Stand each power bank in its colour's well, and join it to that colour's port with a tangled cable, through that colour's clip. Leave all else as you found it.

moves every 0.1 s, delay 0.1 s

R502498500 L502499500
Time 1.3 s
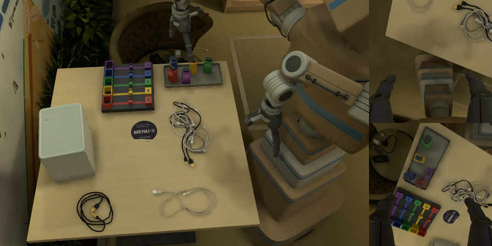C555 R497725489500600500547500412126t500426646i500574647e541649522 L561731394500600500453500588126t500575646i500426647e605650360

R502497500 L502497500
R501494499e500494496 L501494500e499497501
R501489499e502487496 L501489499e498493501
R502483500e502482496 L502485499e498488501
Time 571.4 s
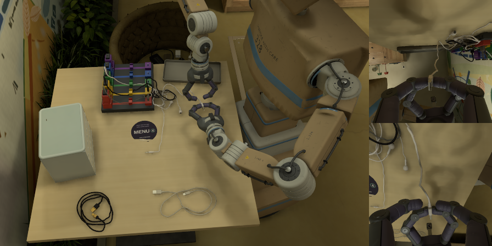C555 R516755450506598479598498517021t500479631i500516630e499676515 L517756445476526594403494477002t500510630i500491631e573710347

hold
Rt500498502i500502503
Rt500486511i500514512
Rt500468517i500535518
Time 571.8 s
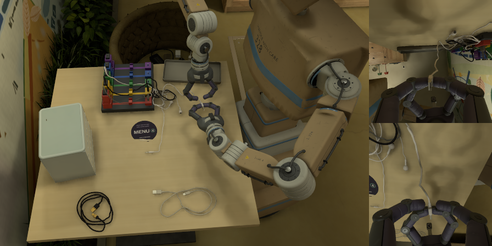C555 R516755450506598479598498517019t500482632i500518632e499676515 L517756445477526594403494477002t500510630i500491631e573710347

Rt500453513i500547513
Rt500461505i500542504
Rt500473498i500527498
Ri500512498
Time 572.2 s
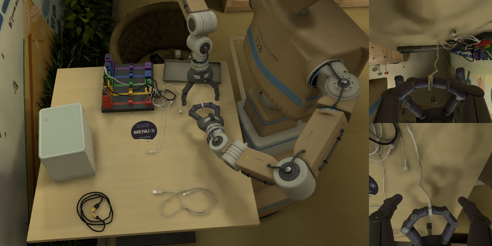C555 R516755450506598479598498517116t500434648i500566648e499676515 L517756445477526594403494477002t500510630i500491631e573710347

hold
hold
Rt500511501i500483500
Rt500524505i500469503
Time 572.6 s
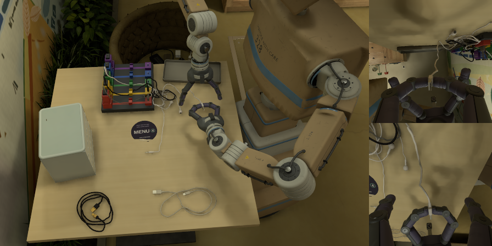C555 R516755450506598479598498517126t500426646i500573647e499676515 L517756445477526594403494477002t500510630i500491631e573710347

Rt500533506i500455501 Li500533467
Rt500531503i500463498
Rt500522499
Rt500514497
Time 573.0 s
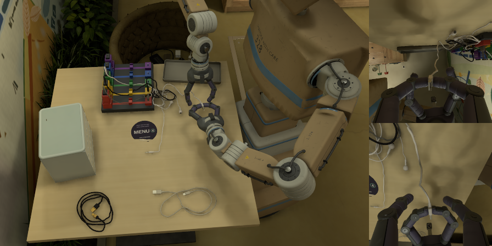C555 R516755450506598479598498517057t500458652i500532649e499676515 L517756445477526594403494477002t500510630i500491631e573710347

Rt500513495
hold
hold
hold
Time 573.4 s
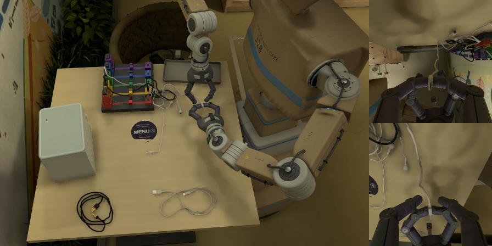C555 R516755450506598479598498517028t500477647i500522646e499676515 L517756445477526594403494477002t500510630i500491631e573710347

R501494502t500501500
R500490503t500507498i500491497e502490502 L501499501499500501500
R500492503t500501500i500499500 L501499501498501506500
Rt500509497i500488496 L501499501496503512500
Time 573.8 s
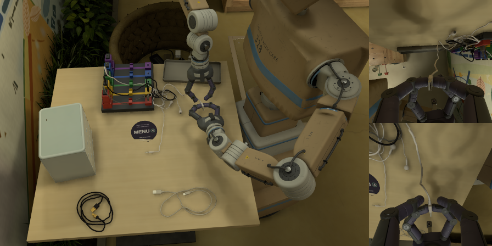C555 R516752450506598479598498517019t500482645i500518645e500674515 L517756445476526594403492478002t500510630i500491631e573710347

Rt500498501i500502502 L501499501494505519500
L500498501491507526500
Ri500506502 L500498501490508529500
R501499501499500499500 L501498502490509530500e495492501
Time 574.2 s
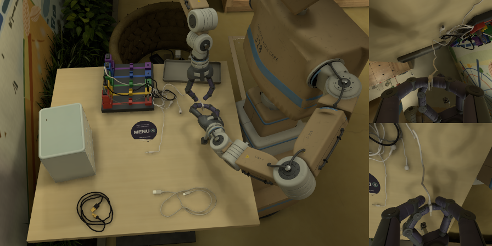C555 R516752450506598479598498517018t500482646i500517646e500673516 L517756445476527593407465486002t500510630i500491631e573708347

R500497499493498492500 L501498502490509530500
R498495497485495485500 L501498501490508530500
R497496496480493480500 L501499502490508530500
R498499495478493479500 L501499502491508529500
